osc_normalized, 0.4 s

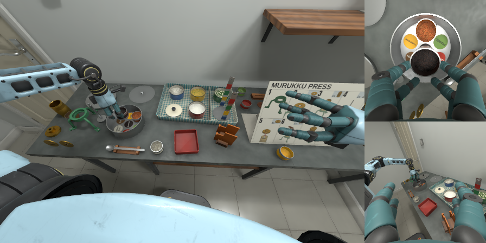R 360 -198 1148, 34 93 -15, 89 -37 -26, 112, tips 19 -66 131, 19 66 131, -19 66 131, -19 -66 131. L 417 403 918, 0 1 -100, -71 -71 0, 50, tips 18 33 131, 19 -33 131, -19 -19 129, -19 19 129. Base. Head 12 55. Camera 122 15 1374, 56 12 -82, 20 -98 0

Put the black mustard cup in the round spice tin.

[0.000, 0.000, 0.000, 0.000, 0.000, 0.000, -1.00, 0.000, 0.000, 0.000, 0.000, 0.000, 0.000, 0.000, 0.000, 0.000, 0.000, 0.000, 0.000, -0.010, 0.001, -0.043, -0.035, -0.033, -0.001, 0.37, 0.000, -0.028, -0.004, 0.000, 0.049, -0.012, 0.000, 0.042, -0.013, 0.000, -0.042, -0.013, 0.000, 0.000, 0.000, 0.000, 0.000]
